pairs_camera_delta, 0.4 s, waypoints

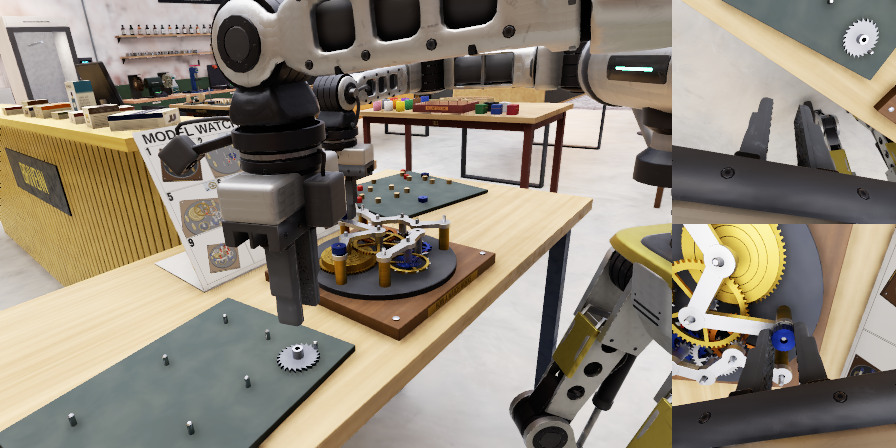R 14 -23 805, 7 93 36, -91 -8 41, 20. L -32 67 383, 7 93 36, 39 -36 85, 22. Base. Camera 363, -7 -93 -36

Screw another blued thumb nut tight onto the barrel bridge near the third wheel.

R: position x=+0 y=+0 z=+0 rotation rx=+0.0 ry=-0.1 rz=+0.0 grip=+15 | L: position x=+0 y=+0 z=+0 rotation rx=+0.0 ry=+0.0 rz=+0.0 | base forward=+0 left=+0 turn_left=+0.0
